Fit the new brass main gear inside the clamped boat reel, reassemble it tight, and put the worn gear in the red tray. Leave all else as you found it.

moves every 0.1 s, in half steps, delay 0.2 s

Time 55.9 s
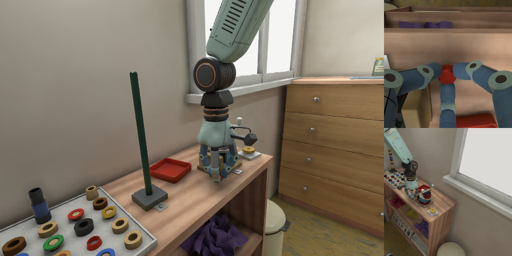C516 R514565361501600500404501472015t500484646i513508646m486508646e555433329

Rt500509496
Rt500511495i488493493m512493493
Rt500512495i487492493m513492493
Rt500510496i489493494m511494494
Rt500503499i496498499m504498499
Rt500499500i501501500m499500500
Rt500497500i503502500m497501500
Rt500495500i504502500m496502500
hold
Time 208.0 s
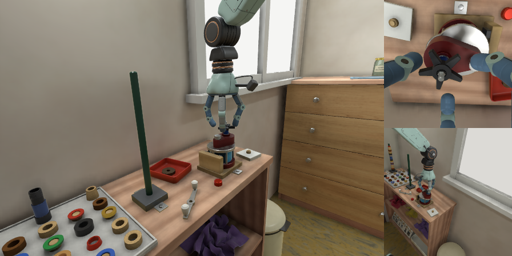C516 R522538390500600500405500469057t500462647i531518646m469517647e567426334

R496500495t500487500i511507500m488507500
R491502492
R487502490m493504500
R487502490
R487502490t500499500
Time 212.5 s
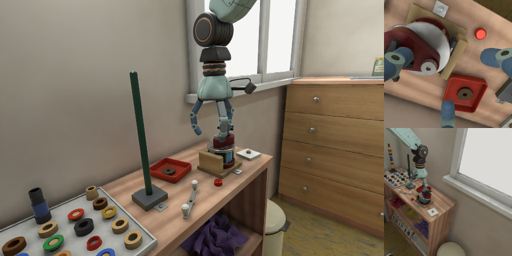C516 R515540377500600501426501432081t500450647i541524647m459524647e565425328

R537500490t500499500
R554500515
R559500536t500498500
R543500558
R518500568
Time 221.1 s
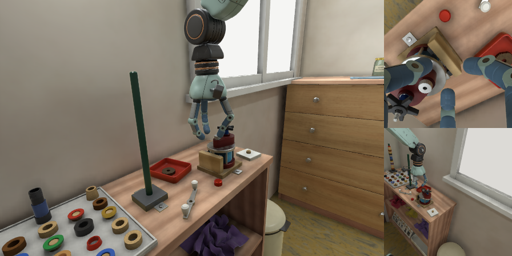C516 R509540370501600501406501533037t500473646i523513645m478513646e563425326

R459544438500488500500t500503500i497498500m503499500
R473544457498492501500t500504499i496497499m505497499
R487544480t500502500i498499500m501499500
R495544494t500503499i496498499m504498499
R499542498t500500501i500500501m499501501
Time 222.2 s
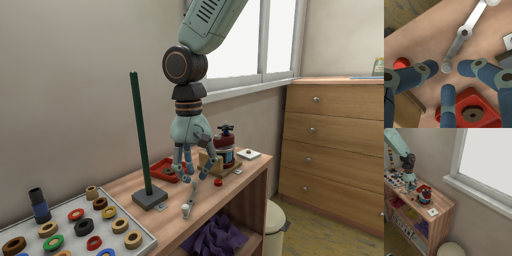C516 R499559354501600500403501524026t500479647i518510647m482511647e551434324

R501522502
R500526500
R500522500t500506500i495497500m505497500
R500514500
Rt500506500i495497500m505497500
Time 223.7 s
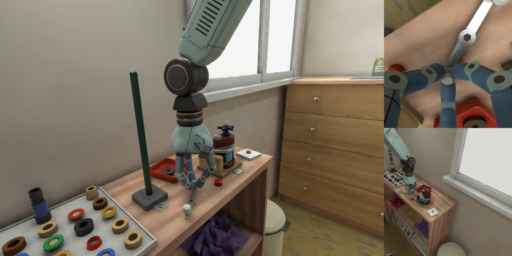C516 R499564354501600500403501523010t500487646i511506646m489507646e548436326

R501462504500496500500
R504448512500494500500
R508440521500486500500
R511436529500480500500
R515440536500474500500
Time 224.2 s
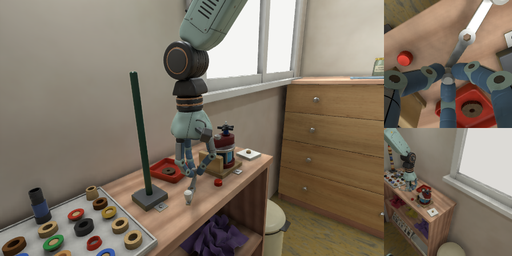C516 R499555356501600500402500519010t500487646i511506646m489507646e552433324

R518444544500470500500
R520450550500468500500
R519454553500466500500
R521458554500464500500
R522460556500462500500
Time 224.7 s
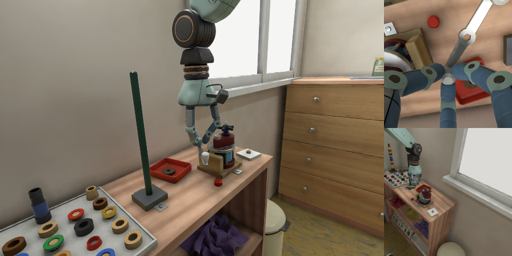C516 R504540367500600500400500492010t500487646i511506646m489507646e560426325

R523462561500460500500
R524466562502458499500
R525472561502458499500
R525474564500458500500
R525478564500458500500
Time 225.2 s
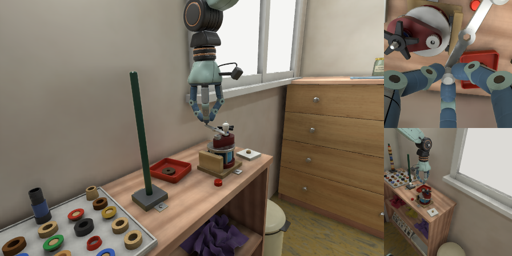C516 R510529383500600501410500456010t500487646i511506646m489507646e565425329

R523486561500458500500
R517502542500470500500
R511512524502484499500
R504510509502492499500
R501504502
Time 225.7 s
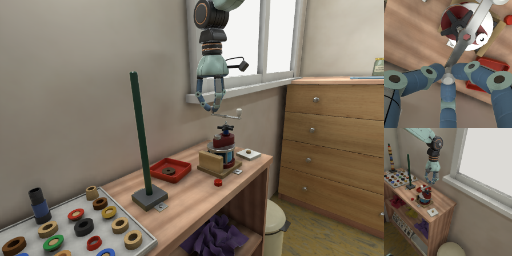C516 R516526397500600500429500429010t500487646i511506646m489507646e566428335

hold
R500500500
R500500500500502500500
R500504500500506500500
R500510500500508500500
R500516500500506500500
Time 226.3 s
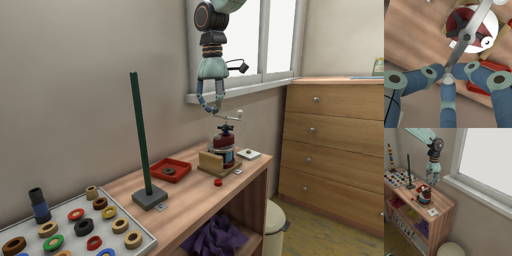C516 R516527398500600501431501428010t500487646i511506646m489507646e566428336

R500520500
R500520500
R500516500
R500508500
hold
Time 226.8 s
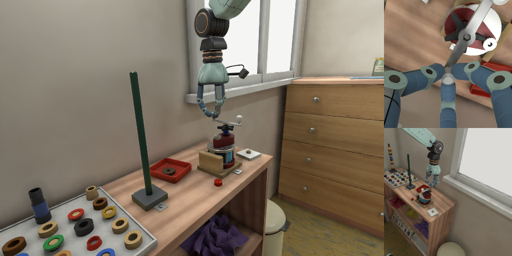C516 R516532398500600501428501431010t500487646i511506646m489507646e565430337

hold
Rt500510495i487493492m513492492
Rt500503499i495498498m505497498
Rt500499500i501500500m499501500
Rt500497500i503501500m497502500
Rt500495500i504502500m496502500
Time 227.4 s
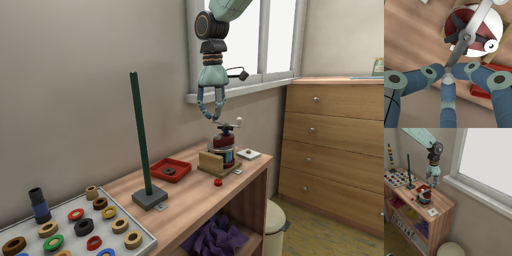C516 R516533398500600501428501431011t500487646i512507646m488507646e565430338

Rt500493500i506503500m494503500
Rt500495500i504503500m496502500
hold
R500498500
R500484500
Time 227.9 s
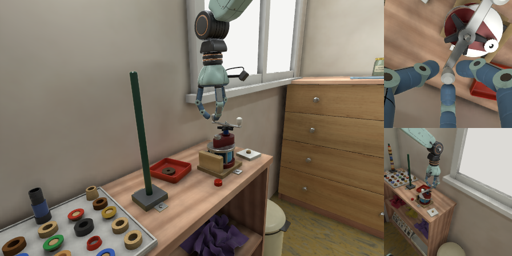C516 R516533398500600501428501431025t500479647i517510647m483510647e565430338

R499470496500502500500t500498500i502501500m498501500
R499474478500508500500
R497490460500516500500t500499500
R496512438500522500500
R496532424500528500500
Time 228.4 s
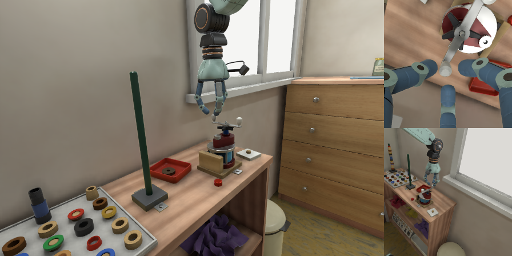C516 R516528396500600501426501433029t500478647i519511646m481511647e566428335

R495548416500530500500
R495554416499530498500
R496562418499530498500
R496564424500528500500
R497562435498524501500
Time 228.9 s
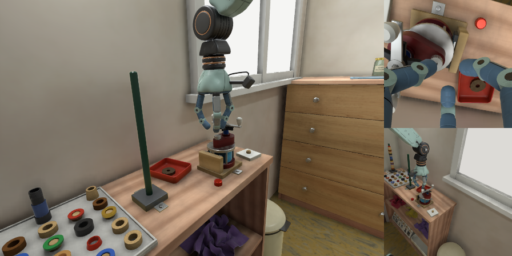C516 R515537376500600501411501453030t500477647i520511647m480512647e566424327

R497560450498520501500
R499558471
R499556488500504500500
R502550499
R500544500
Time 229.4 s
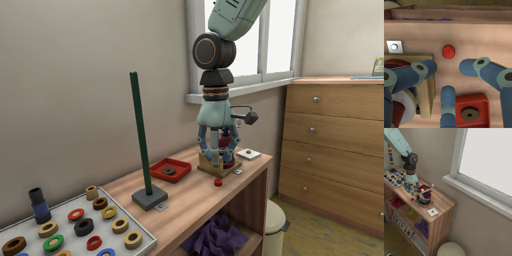C516 R514554361500600501404501472030t500477647i520511647m480512647e560427325

R500526500
hold
hold
hold
R500510500
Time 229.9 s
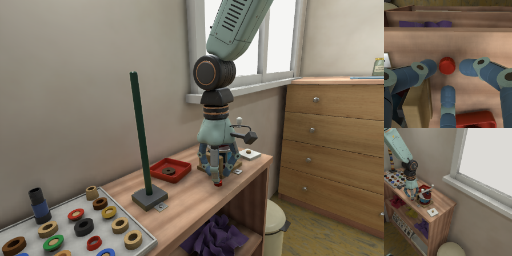C516 R514563361500600501404501472030t500477647i520511647m480512647e556431328

R500520500
R500522500
R501520502t500505500i496498500m504497500
hold
R500504500t500505500i496498500m504497500
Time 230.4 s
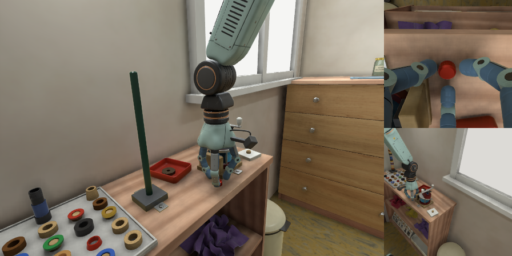C516 R514566361500600501404501472030t500477647i520511647m480512647e554433329

Rt500505500i496497500m505498500
R500500500t500505500i496497500m505498500
Rt500501500i499500500m501500500
Rt500504497i493496496m506496496
Rt500509495i487493492m512492492
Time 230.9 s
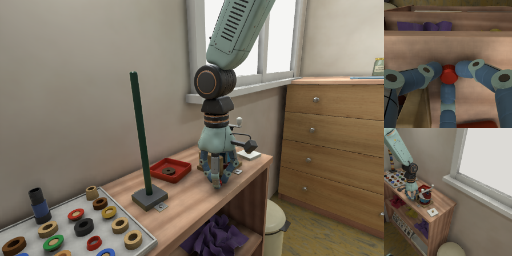C516 R514568361500600501404501472018t500484647i516509647m485509647e553434330

Rt500513493i483491490m517490490
Rm516491491
R500498500
R500490500
R500478500i485492491
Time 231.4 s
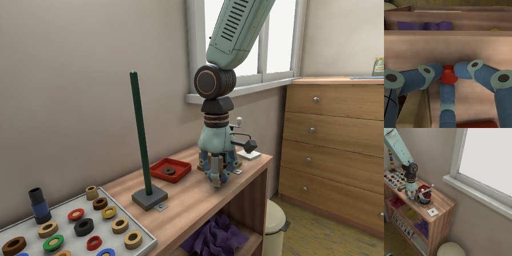C516 R514568361500600501404501472015t500485646i514508646m486507646e553434330

R500458500
R500438500
R503420508500494500500
R506410518500488500500
R513412540500474500500
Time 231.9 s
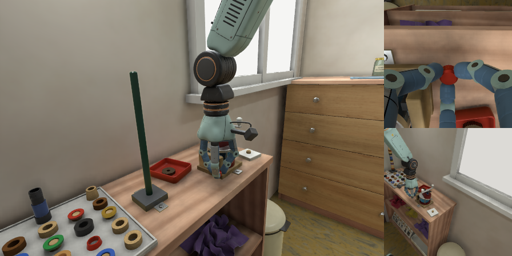C516 R514559361500600501404500472015t500485646i514508646m486507646e558429327

R520418560499460498500
R527430577499448498500
R529442583500444500500
R528456584500444500500
R525472574500448500500
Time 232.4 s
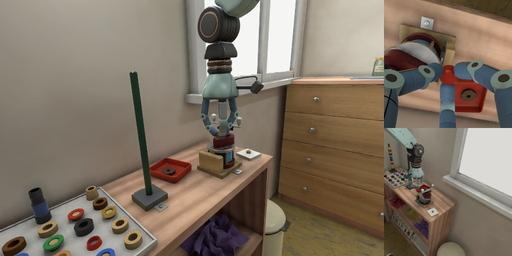C516 R519537373500600501416500446015t500485646i514508646m486507646e568422325

R518492554500462500500
R511506532502478499500
R504508512
hold
R500500500
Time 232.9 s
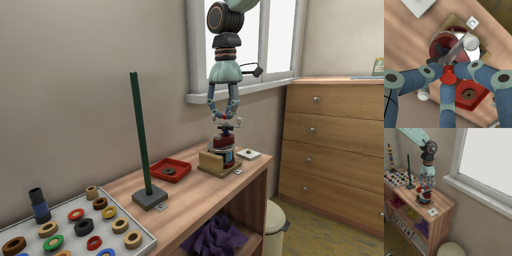C516 R524531390500600500443500418015t500485646i514508646m486507646e570423331

hold
hold
R500502500
R501506502
R501510502
R501510502
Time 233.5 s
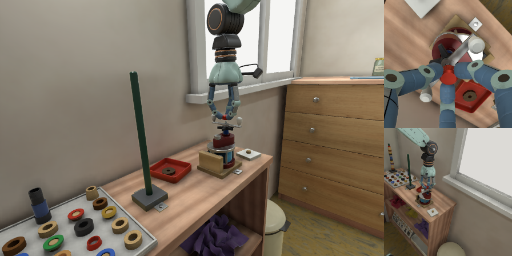C516 R524531391500600501444501417015t500485646i514508646m486507646e570423331

R500510500
R500512500
hold
hold
R500500500500510500500
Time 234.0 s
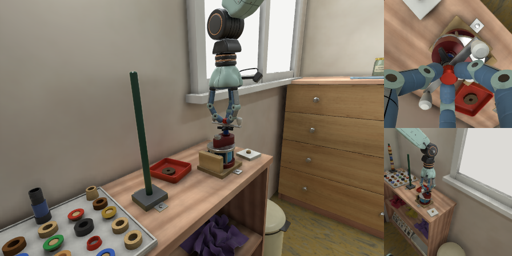C516 R525534391500600501444501417015t500485646i514508646m486507646e569424332

R500500500500522500500
R500500500500528500500
R500500500500530500500
R500500500500528500500
R500500500500524500500
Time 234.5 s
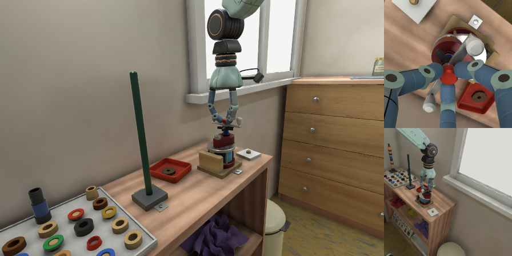C516 R525534391500600501431501427015t500485646i514508646m486508646e569424332

R500500500500516500500
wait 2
Rt500508496i488494494m512493493
Rt500503499i496498498m504498498
Rt500499500i501501500m499501500
Rt500497500i503502500m497502500
Rt500496500i504502500m496502500
hold
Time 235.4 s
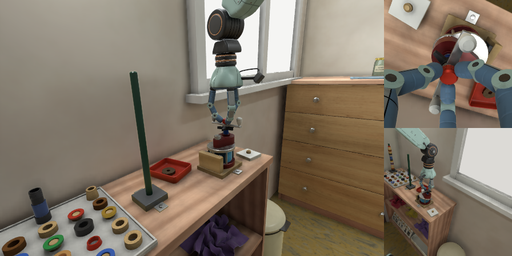C516 R525534391500600501421501438018t500484646i515509646m485508646e569424332

Rt500497500i501501500
Rt500497500i501501500m498501500
R499500498500498500500
R489498488500484500500
R481496477500474500500
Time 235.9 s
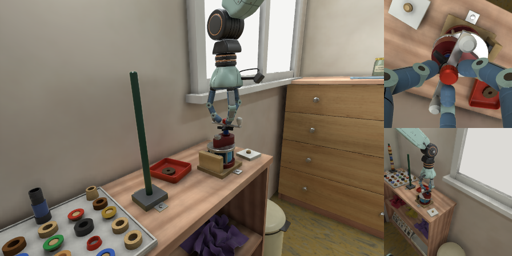C516 R525534391500600501421501438027t500479646i519511646m481511646e569424332

R490498470500480500500
R505500466t500504499
R506502468t500508498
R498500474t500510498i500500501
R490500487t500507498
